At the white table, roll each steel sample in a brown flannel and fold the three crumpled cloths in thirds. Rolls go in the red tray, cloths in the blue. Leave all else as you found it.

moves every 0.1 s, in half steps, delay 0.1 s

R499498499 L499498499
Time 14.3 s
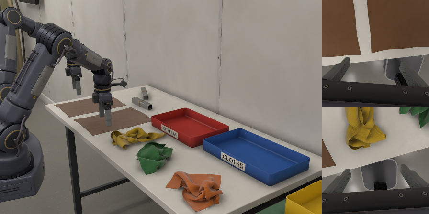C519 R437647626500600500537500407110e411551562 L390640714500600500537500407110e334545672

B501503501
B505511505
R499500499 B510523511
B515535517
L498502504 B518545521
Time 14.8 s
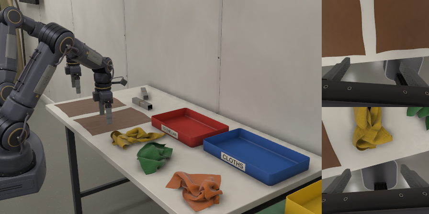C519 R437647634500600500539500408110e412551568 L387640722500600500539500408110e333545677

B521552524
B523559527
B525562529
B525562529
B524560528
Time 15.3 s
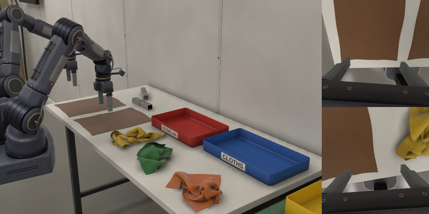C519 R431647676500600500547500412110e412551605 L373640758500600500547500412110e324545706

B523557527
B520549523
B517541520
B513531515
B508520510
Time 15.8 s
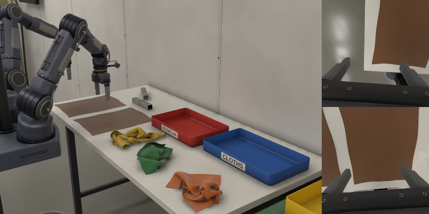C519 R422647712500600500555500416110e409551641 L357640789500600500555500416110e312545734

hold
hold
hold
hold
hold
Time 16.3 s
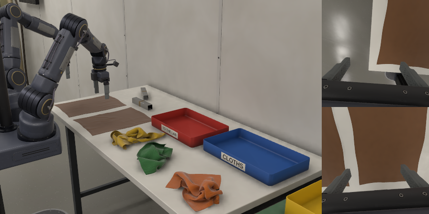C519 R421647716500600500555500417110e408551648 L355640792500600500555500417110e310545739

hold
hold
hold
B505500500
B517500499
B532501498
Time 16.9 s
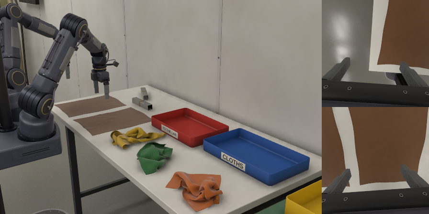C519 R421647716500600500555500417110e409551648 L355640793500600500556500417110e310545740

B540501498
B537501498
B523500499
hold
hold
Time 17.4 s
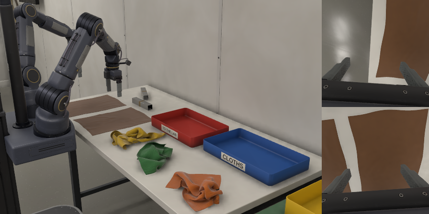C519 R436647726500600499555500416110e422551657 L371641803500600499555500416110e324545749

hold
hold
hold
hold
hold
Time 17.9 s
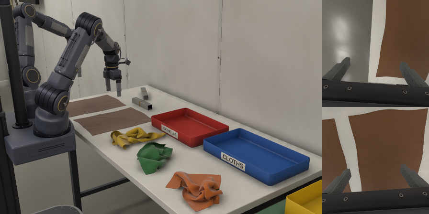C519 R435647725500600500555500416110e422551657 L370640802500600500555500417110e324545749

hold
hold
R510504507503486500460
R521508519507474499500
R528510523507468499500
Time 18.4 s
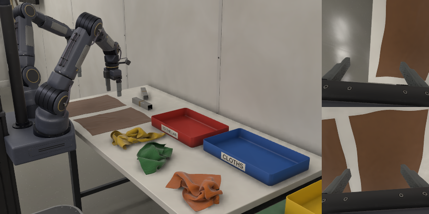C519 R435647726500600500558500418110e423552657 L370640802500600500555500417110e324545749

R526510522507466499500
R526510522507466499500
R525508523509466497500
R525508523509466497500
R524508522507468499500
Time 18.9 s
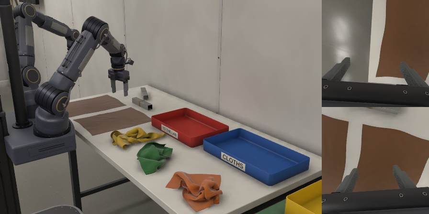C519 R442650733500600507580504440070e429556660 L370640802500600500555500417110e324545749

R526510522507468499500
R526510522507468499500
R524510522507466499500
R525508523507466499500
R525508523509466497500
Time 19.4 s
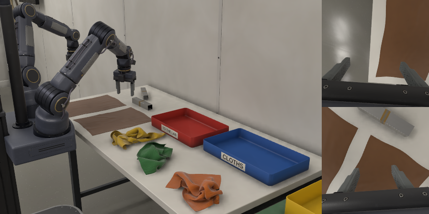C519 R449653739498599513594506466070e435562662 L370640802500600500555500417110e324545749

R524508522509468497500
R524508522507468499500
R524510522507468499500
R525510523507468499500
R524508522507466499500
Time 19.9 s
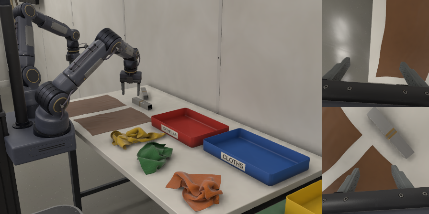C519 R456655746494598518600506497070e441570664 L370640802500600500555500417110e324545749

R525508520507466499500
R525510520509466497500
R525510523510466499500
R524510522508468500500
R524508522507468499500
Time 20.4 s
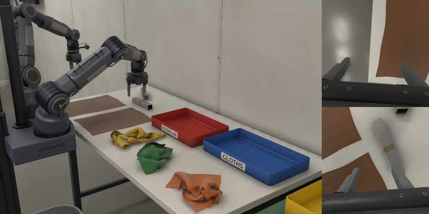C519 R462658752489597522596504527070e446579667 L370640802500600500555500417110e324545749

R524508522507466499500
R524508522507468499500
R522508520509470497500
R512504513506480497500
hold
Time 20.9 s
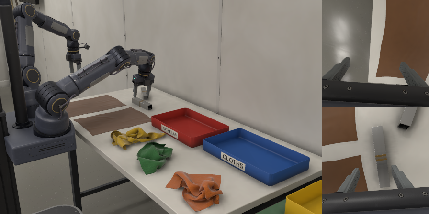C519 R469661758483596524584501554070e449590672 L370640802500600500555500417110e324545749

hold
hold
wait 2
R500498494
hold
hold
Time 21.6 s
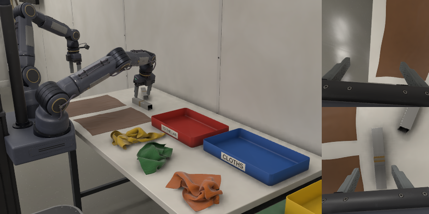C519 R469661759483595524582500557070e449592673 L370640802500600500555500417110e324545749

hold
R497522506
R497544511
R498554516
R500544514
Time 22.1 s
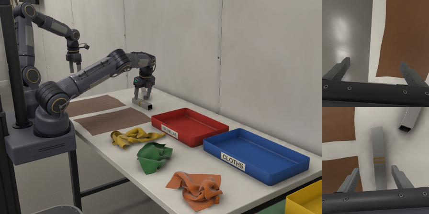C519 R469666760483595524582500557070e449594675 L370640802500600500555500417110e324545749

R498536510
R498530507
R498520504
R499512501
hold
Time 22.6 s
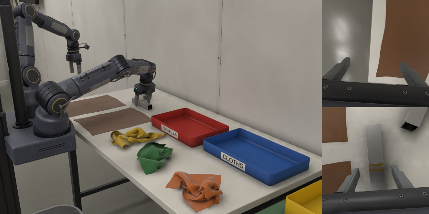C519 R469675763483595524582500557070e448601679 L370640802500600500555500417110e324545749

hold
R500498497500500500460
R500498497500500500460
R499498499500500500460
hold
hold
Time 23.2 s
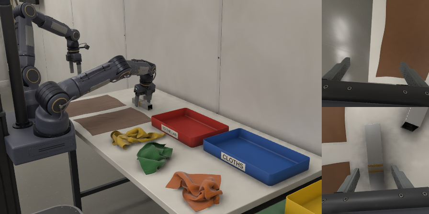C519 R469676764483596524582500557066e448602679 L370640802500600500555500417110e324545749

R499500496500500500460
R499498496500500500460
R499498496500500500469
hold
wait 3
R499482496 L511498500500500500460
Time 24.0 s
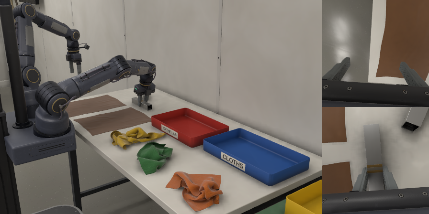C519 R469676763483596524582500557030e448602679 L370640802500600500555500417110e324545749

R497468494 L524500502
R497460491 L530500502
R496462490 L530502502
R495470486 L532502502
R493478484 L534502501501502501500
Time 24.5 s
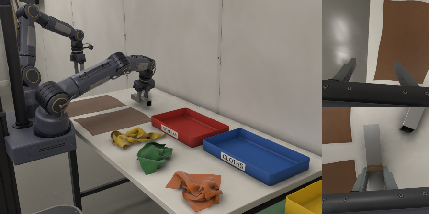C519 R468669762483596524582500557030e448597677 L376641803500600499555500417076e327546752

R492488477 L537502501504514504500
R489492471 L537502501505528509500
R485496461e518478461 L535502502507534513500
R481496454e517472454 L535504502505534514500
R479496443 L538506502507534513500
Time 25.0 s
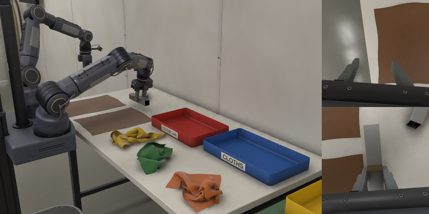C519 R465667755483596524582500557030e450591670 L386642804493600504538506408070e334549756

R475496436 L540506501507536513500
R472496433501502501500 L541504499507536513500
R472496433 L542506501507534513500
R472496430 L544508500508534514500
R472496433499500501500 L544508500508534514500
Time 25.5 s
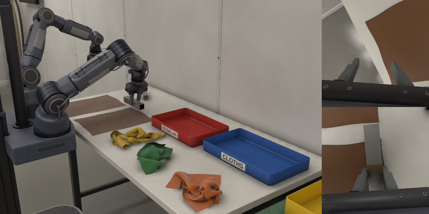C519 R459667739483595525583500556030e453580655 L397644805483598513505514401070e345553760

R474496439 L545508501507534513500
R476496443 L547508500507536513500
R478498451 L550510500507536513500
R481498460 L551510498507534513500
R485504467500502500500 L554512498505534514500
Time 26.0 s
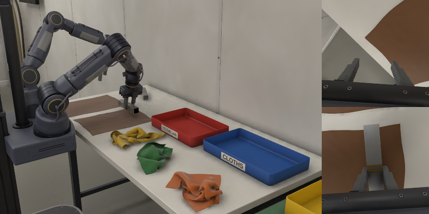C519 R453667724483595525583500556030e451572644 L409647805477594526472519406070e356558761

R488510473 L554510498507534513500
R489518477500500500500 L554510498507534513500
R489522480 L555512497507536513500
R492522486 L555514497507536513500
R495518489 L558514497507536513500
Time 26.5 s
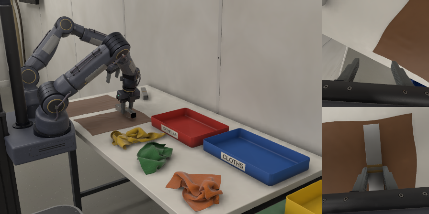C519 R450671718483595525583500555030e451570640 L424650805476589538442518421070e369565760

R496514493 L560514496507534513500
R497510497 L564514494507534513500
R500506500 L565516496507534513500
R500504500 L565516496507534513500
L565516493507536513500
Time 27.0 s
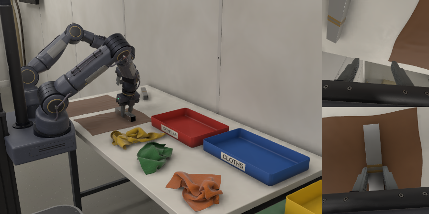C519 R450675717483595525583501555030e452572640 L441654805479584550418513444070e382574757

R499500499 L568516493507536513500
L569518494507536513500
L571518493507534513500
L574520490507536513500
L568518490505532511500
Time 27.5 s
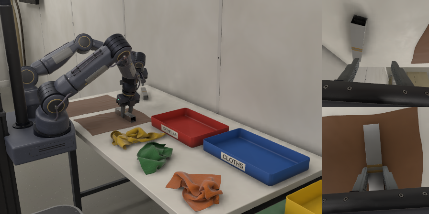C519 R450675717483595525583500555030e452572641 L460659803486578560404504473070e394586752

L544510494504522507500
hold
hold
hold
hold
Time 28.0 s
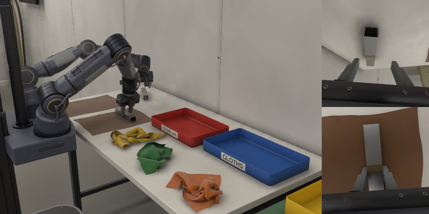C519 R450675717483595525583500555030e452572641 L468661802491576564401500486070e400593748

L499500499
R497498500
R496498501
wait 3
R494494497 L503518511
R492492494 L507536524
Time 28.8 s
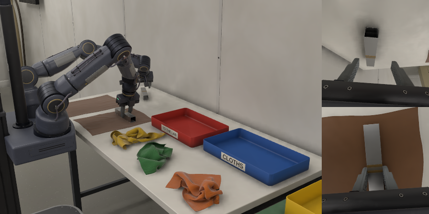C519 R449675718483595525583500555030e452572641 L468662802491577564401500486070e400594748

R490492496 L508544528
R490494496 L505536523
R492496494 L501526516
R492498494 L498522513
R493500496 L498518510
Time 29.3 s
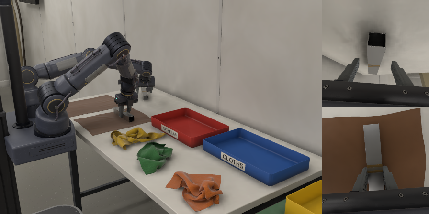C519 R448674716483595525583500555030e451570640 L470671808490577564401500486070e403605749

R493502496 L498518507
L498510504
R496500496 L499508501
hold
hold
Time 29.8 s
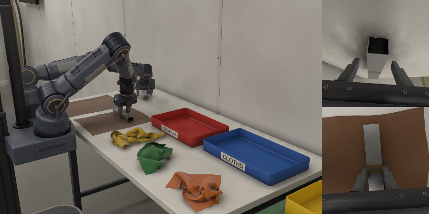C519 R446675716483595525583500555030e451570640 L470675810490577564401500486070e403609749

hold
R499500501500500500525 L497498500500500500460
L497498500500500500460
R497498500 L496498498500500500460
L497498497
hold
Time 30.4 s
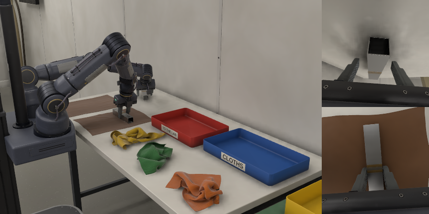C519 R446676716483595525583501555040e451570640 L470675810490577564401500486070e403610749

L499500499500500500460
L497498500500500500460
L496498498499500499469
hold
hold
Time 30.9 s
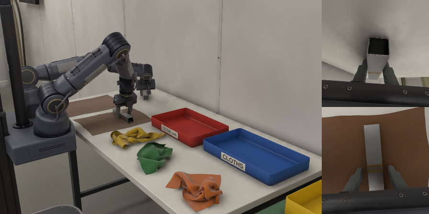C519 R446675716483595525583501555055e451570640 L470675810491577563401500486030e403610749

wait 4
L496496498
L494496497
hold
hold
hold
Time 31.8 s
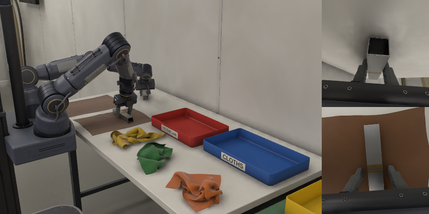C519 R446675716483595525583501555055e451570640 L470675810491577563401500486030e403608750

R502482496 L496482498
R502466493 L493468496
R503458492 L490458493
R502460493 L487462490503500500500
R504464493 L487470490
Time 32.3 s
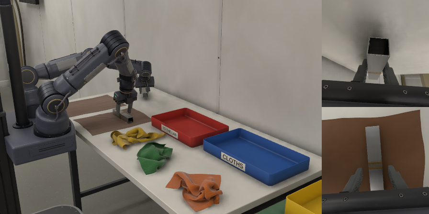C519 R447670715483595525583500555055e449568637 L469670809491577563401500486030e402603750

R503468492 L483480488e490476510
R503476492 L476488487500494500500e489480508
R503486492499500499480 L469494485500488500500
R507494490497500497500 L462496481500486500500
R509498489496500496500 L451494478500486500500
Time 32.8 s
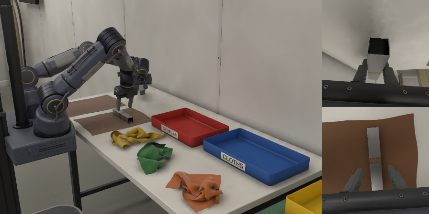C519 R448663713483596524583500555055e447564633 L464666806488577563402500482030e399596751

R511498492493500496500 L441494473500486500500
R513498493492500494500 L434496469500488500500
R517500495492500494500 L430498467500488500500
R518500496492500494500 L424496464500486500500
R523502498492500494500 L423496463500486500500
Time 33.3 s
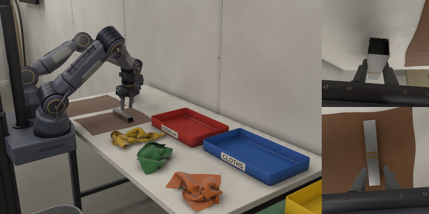C519 R452663711487597519583500555035e446564635 L449666799481577562404501471030e392583752

R526502498493500496500 L423496463500486503500
R527500499493500496500 L423498463500486503500
R530500499492500494500 L422498461500486500500e470466504
R531502501492500494500 L424496464500486500500
R532502502492500494500 L429496466500486500500
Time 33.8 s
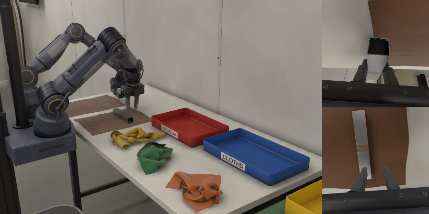C519 R459663711492599512583501555035e447565639 L429666790474577559409500459030e384571751

R537502504494500494500 L437498469500486500500
R540504504494500494500 L440498469501486501500
R541506502492500494500 L451498472501486501500
R541504505492500494500 L461498477500488500500
R542504507492500494500 L468502481499492501500
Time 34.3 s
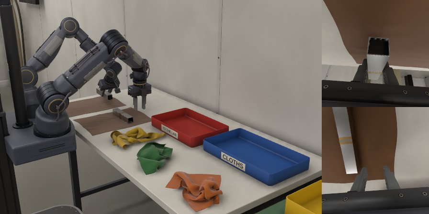C519 R469665712496600505583501555035e449568644 L413666781467576555415501448030e378564750

R541506505494500494500 L473510484
R525504503496500496500 L478518485
L479522487
L483522488
R499498499 L490520493
